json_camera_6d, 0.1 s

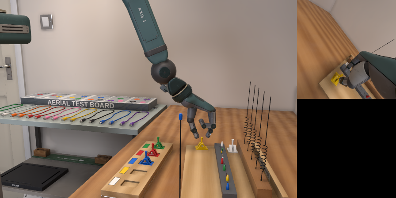R 170 110 914, 6 98 17, 100 -7 5, 9, tips 15 30 124, 15 64 125, 7 43 74. Base. Camera 342, -1 -98 -19
{"arm": {"position": [0.170, 0.110, 0.914], "rotation": [-0.062, -0.171, 0.983, 0.996, -0.074, 0.050], "gripper": 0.009, "thumb": [0.015, 0.030, 0.124], "index": [0.015, 0.064, 0.125], "middle": [0.007, 0.043, 0.074]}, "base": [0.000, 0.000, 0.000]}

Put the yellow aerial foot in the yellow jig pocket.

{"arm": {"position": [0.170, 0.125, 0.916], "rotation": [-0.060, -0.169, 0.984, 0.996, -0.074, 0.048], "gripper": 0.009, "thumb": [0.015, 0.029, 0.124], "index": [0.015, 0.064, 0.125], "middle": [0.007, 0.043, 0.074]}, "base": [0.000, 0.000, 0.000]}
